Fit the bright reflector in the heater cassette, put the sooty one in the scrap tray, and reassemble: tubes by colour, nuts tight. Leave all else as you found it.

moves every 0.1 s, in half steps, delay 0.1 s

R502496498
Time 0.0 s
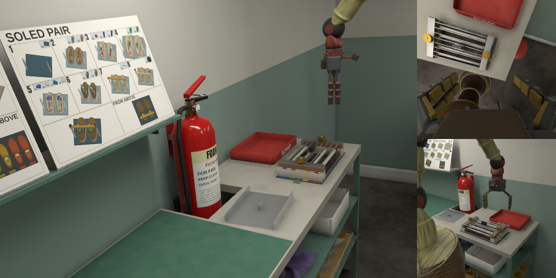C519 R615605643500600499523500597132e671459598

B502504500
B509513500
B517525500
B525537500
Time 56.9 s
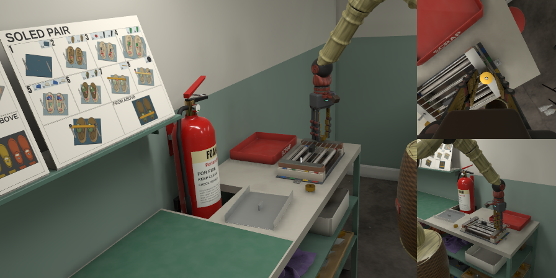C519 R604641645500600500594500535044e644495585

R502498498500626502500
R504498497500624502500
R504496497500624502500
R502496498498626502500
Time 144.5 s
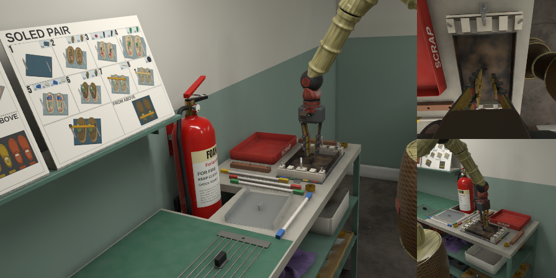C519 R588647619500600500585500448022e635495574

hold
R502510498
R500522498
R500528498
R500522500
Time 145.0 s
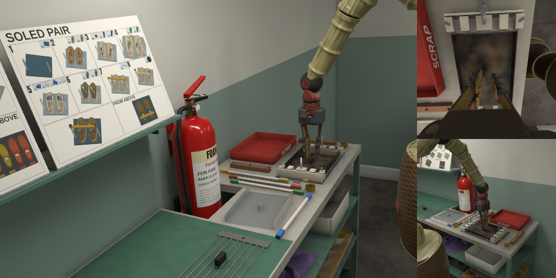C519 R588650618500600500585500448022e634496575

R502518498
R502512498
R502506498
hold
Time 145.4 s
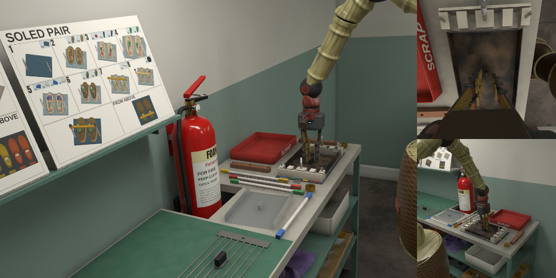C519 R588654619500600500585500448022e632499577

hold
R502496498500500500478
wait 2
R502498498
hold
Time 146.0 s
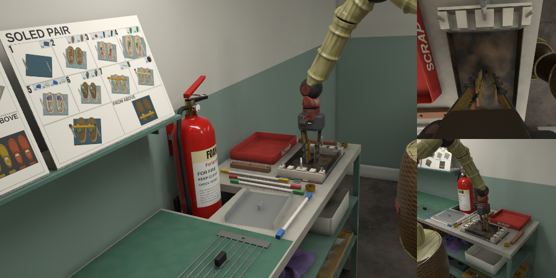C519 R588655619500600500585500448017e632499577

hold
hold
hold
hold
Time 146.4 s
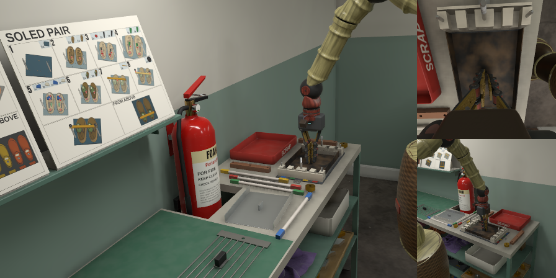C519 R588655619500600500585500448005e631499577

hold
hold
hold
R502474498
R502452498
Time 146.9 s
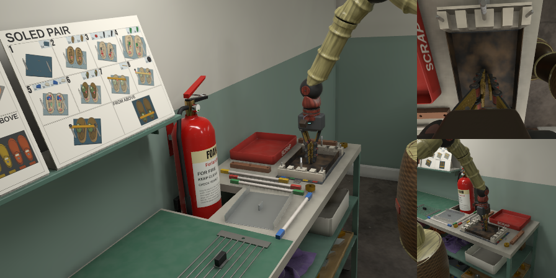C519 R588655619500600500585500448005e631499577

R502438498
R500436498
R495430505
R486426516
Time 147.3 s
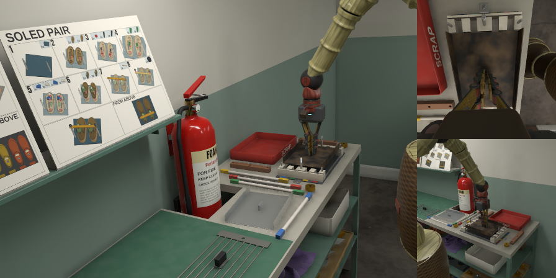C519 R588645619500600500585500448005e636493573

R467432539
R450450560
R435476578
R428500585
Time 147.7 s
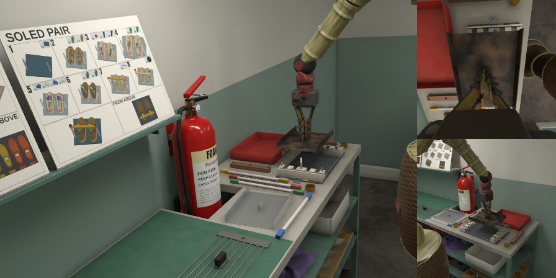C519 R582632626500600500585500448005e637491573

R426516588
R428522585
R430526585
R431528583
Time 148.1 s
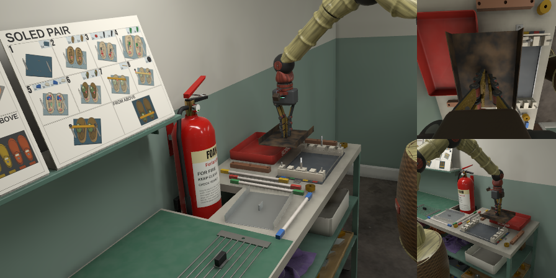C519 R566635644501600499585499448005e626502585

R433528580
R436524576
R450518558
R467510539
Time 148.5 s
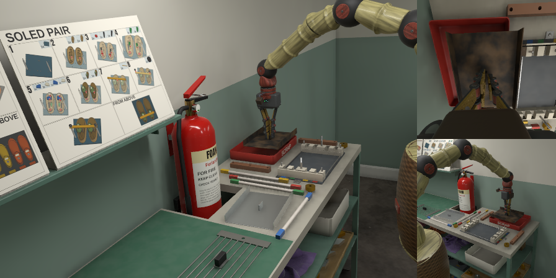C519 R552641661501600499585499448005e616519597

R486502516
R497494505502502502500
hold
hold
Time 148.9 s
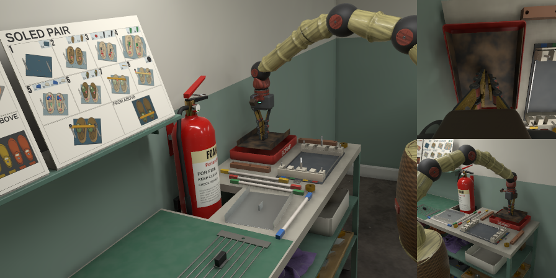C519 R547643667500600500585500447005e613525600

R499514496
R499528496500498500500
R501536496
R500528498
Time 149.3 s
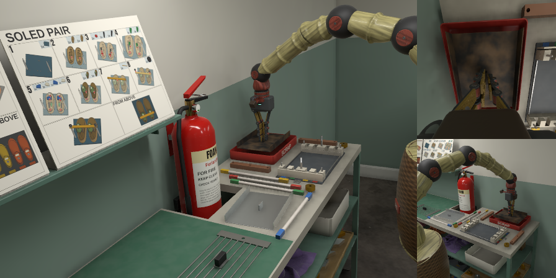C519 R547647667500600500585500448005e612527600

R501524496
R501520496
R501516496
R500512498
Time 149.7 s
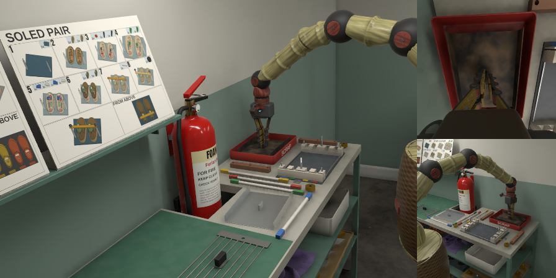C519 R547653666500600500585500448005e611530601

R502506498
hold
hold
hold
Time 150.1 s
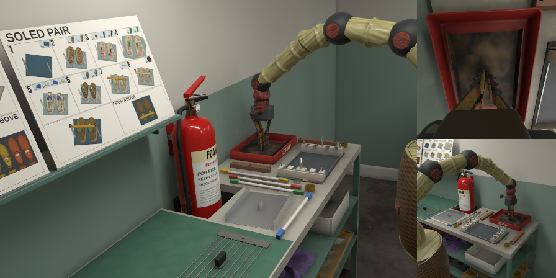C519 R547655666500600500585500448005e611531602

hold
hold
hold
R502494498
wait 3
R502498498
R502500498
R502500498
R502496498
hold
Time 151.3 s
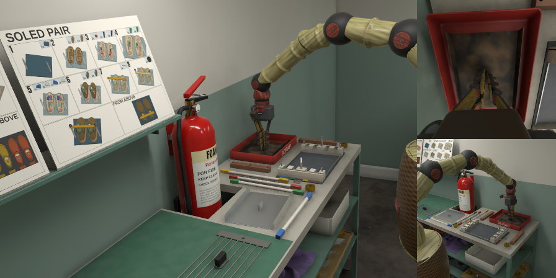C519 R547655666500600500585500448005e611532602

hold
hold
hold
hold
R502496498500500500516
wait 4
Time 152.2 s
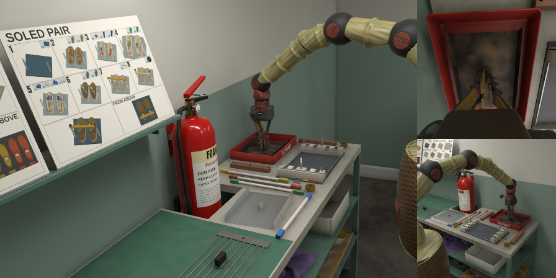C519 R547655667500600500585500448006e611531602

hold
hold
hold
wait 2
R501476496
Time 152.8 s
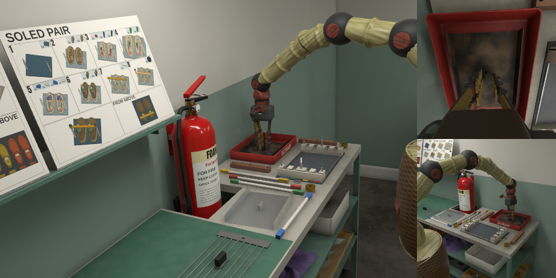C519 R547655667500600500585500448022e611532602

R501456494
R500440486
R500444470
R492458434500498500500
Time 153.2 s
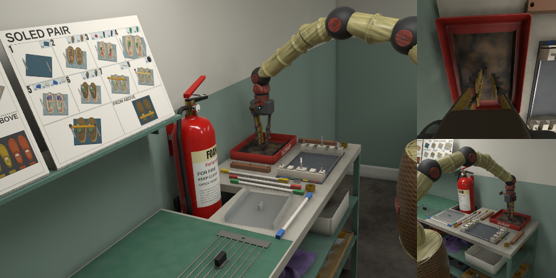C519 R547647665500600500585500448022e612527600

R485474397
R481488371500498498500
R482492365500498500500
R482496363500496500500
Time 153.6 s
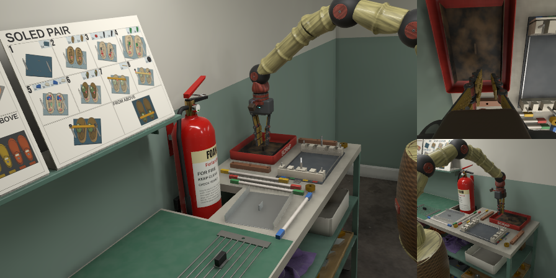C519 R543643644500600501586500449022e612516589

R482496365
R482496365498496500500
R482498365
R480496363498498500500
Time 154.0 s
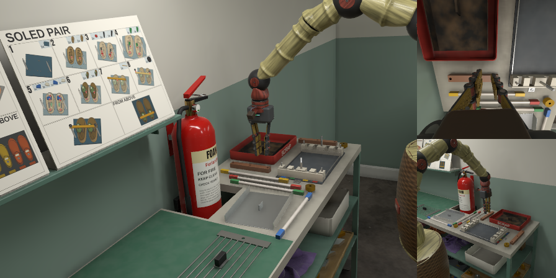C519 R540643616500600501587501451022e611508575

R480496363498496498500
R480496363498496500500
R482498365498496500500
R484498365
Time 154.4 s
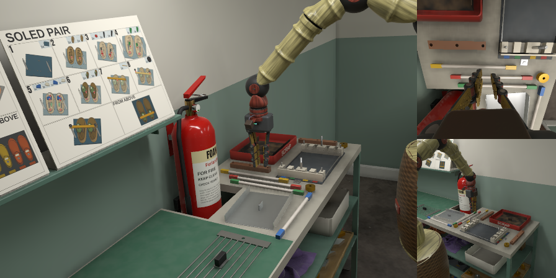C519 R535643588500600501588500453022e609504561

R480496365498498500500
R480496365498498500500
R481496367498496500500
R483502371
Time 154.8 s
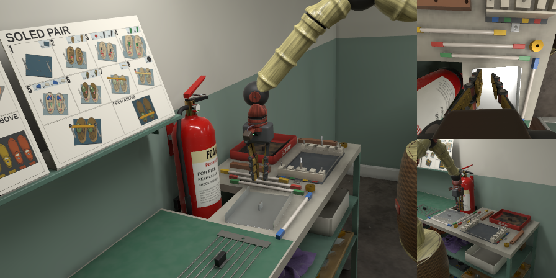C519 R531643561500600501589500455022e608502547

R485510381498498500500
R488522415
R493528451
R497522482
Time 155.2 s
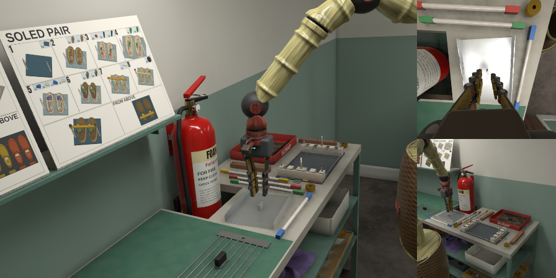C519 R528647538501600502590500456022e604504534

hold
hold
hold
hold
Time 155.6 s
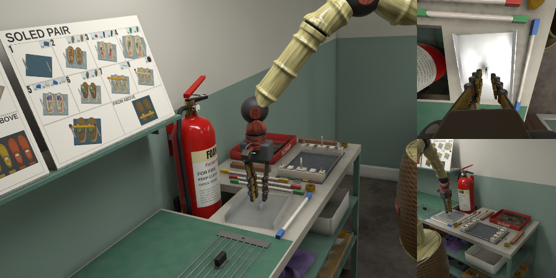C519 R528649538500600501590500456022e603505534

hold
R503498504
R503498506
hold
R502496502
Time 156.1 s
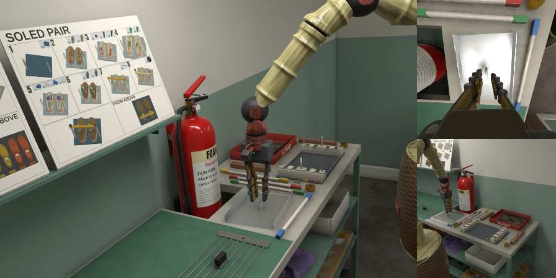C519 R528649538500600501590500456022e603505535

hold
hold
R502514502498498500500
R504530501
R507536503
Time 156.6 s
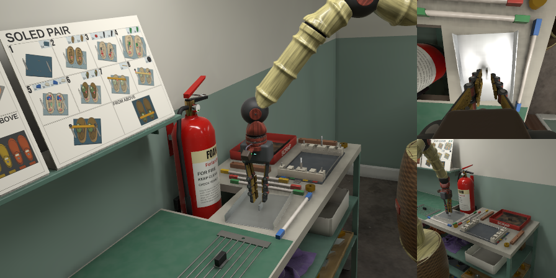C519 R528651538500600500590500457022e603506535

R502526502500500502500
R502512502
hold
hold
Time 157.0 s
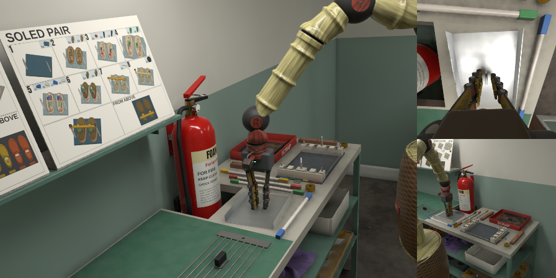C519 R528656538500600500590500457022e600509535

R502496502500500500478
hold
hold
hold
hold
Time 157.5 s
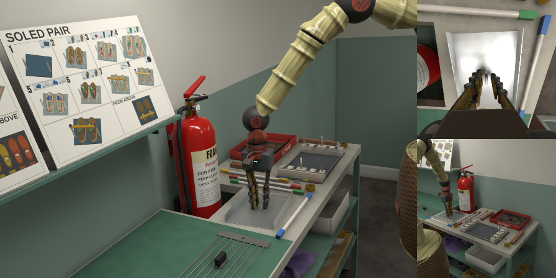C519 R528656538500600500590500457020e600509535

hold
hold
hold
hold
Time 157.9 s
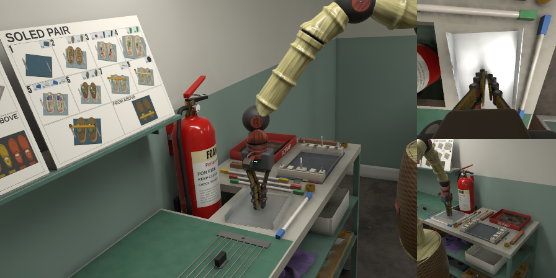C519 R528656538500600500590500457005e600509535

hold
hold
hold
R505474503
R510448511
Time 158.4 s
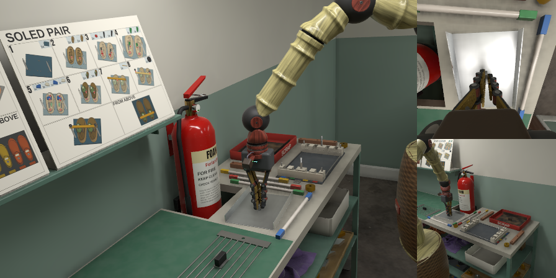C519 R528656538500600500590500457005e600509535

R522422529
R540416551500502500500
R553422571
R565438586500504498500
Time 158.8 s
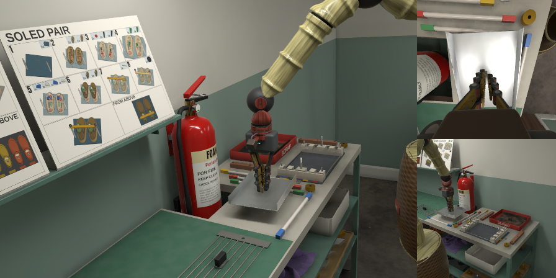C519 R533641545499600500590501456005e608500537

R570456595
R573468597500504498500
R573480599
R575486600502504500500
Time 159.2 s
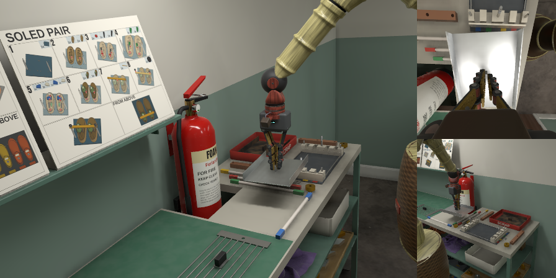C519 R547633564499600499589500454005e621492545

R575490602502504500500
R577492602502504498500
R577494602502504498500
R575496600502504498500
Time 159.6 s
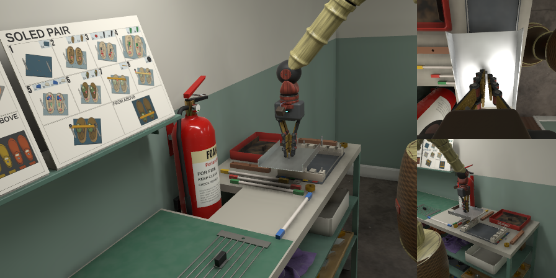C519 R562631584499600499588500452005e630488553

R575496600502504498500
R575496600
R575502600502504500500
R572512595
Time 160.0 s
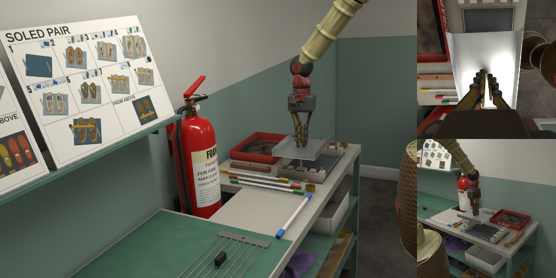C519 R577631605499600499586500450005e637487561

R557530575
R538548553504502497500
R520562525
R507562507
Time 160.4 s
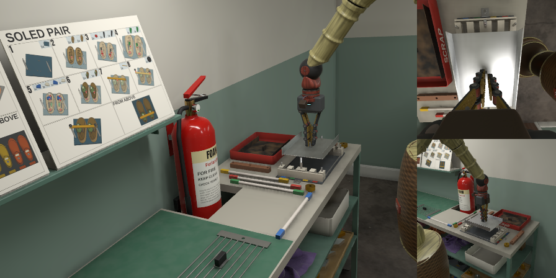C519 R588639619500600499585500448005e639490570

R502538498
hold
R502496498
hold
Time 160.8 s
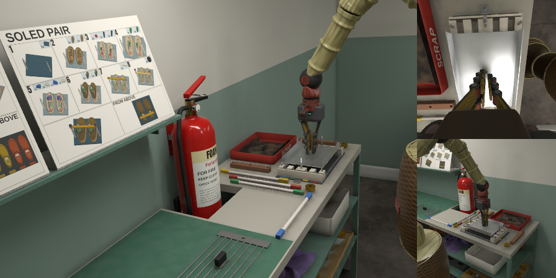C519 R588646619500600500585500448005e636494574

R502498498
hold
R501498496
hold
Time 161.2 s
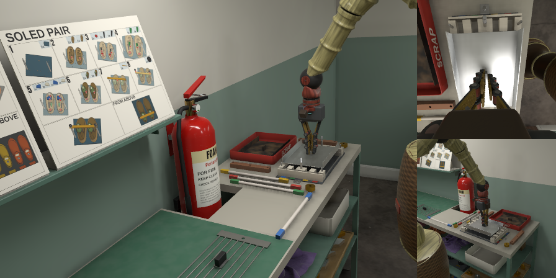C519 R588646619500600500585500448005e635494574

R501496496
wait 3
R501498496
R501500496
R501504496
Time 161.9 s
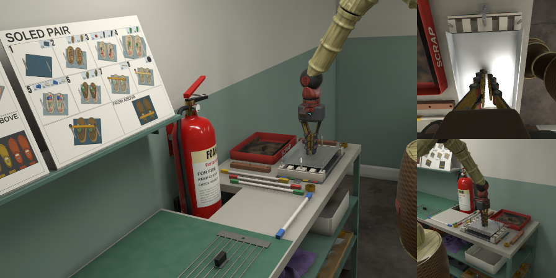C519 R588646619500600500585500448005e635494574

R502504498
R502504498
R500504498
R500506498
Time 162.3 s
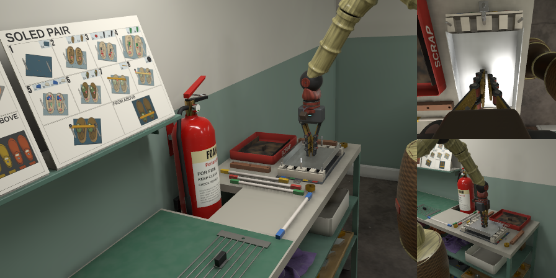C519 R588648618500600500585500448005e635495574

R502508498
R502508498
R502508498
R502506498
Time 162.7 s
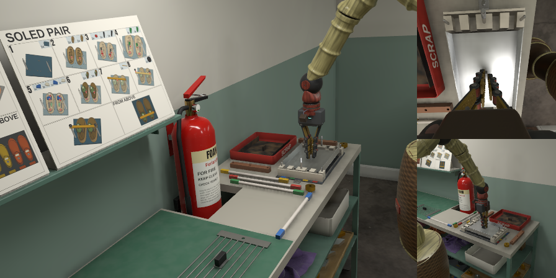C519 R588650618500600500585500448005e634496575

R502506498
R502508498
R502508498
R502508498
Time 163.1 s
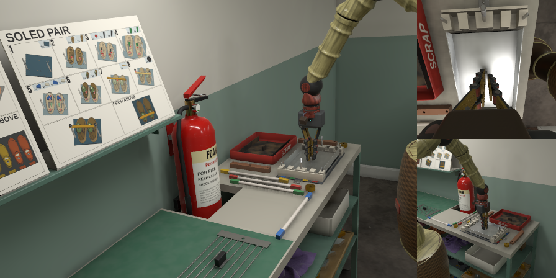C519 R588652618500600500585500448005e633498576

R502506500
R502506498
R502504498
hold
